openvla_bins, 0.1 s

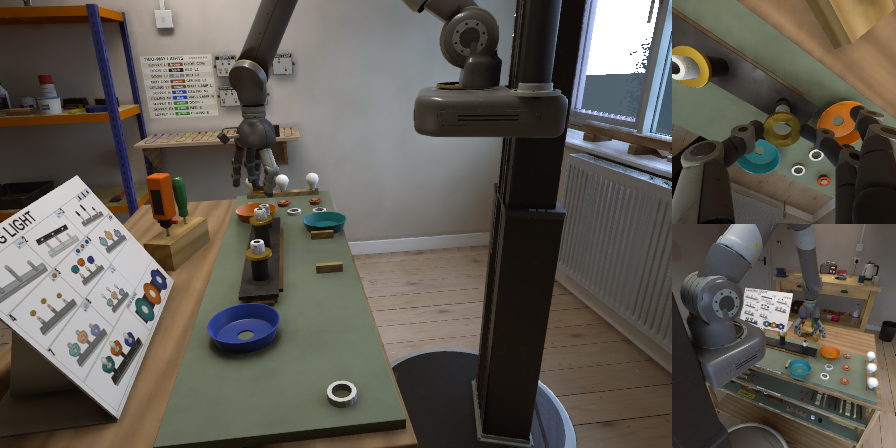R -198 -103 1178, 4 94 35, -58 -26 77, 46, tips 0 -39 176, 30 95 176, 0 31 177, -30 95 176. Base. Camera 476, -3 -93 -35

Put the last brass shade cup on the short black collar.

128 132 129 128 128 128 53 128 128 128 128 128 128 128 128 128 128 128 128 128 128 128
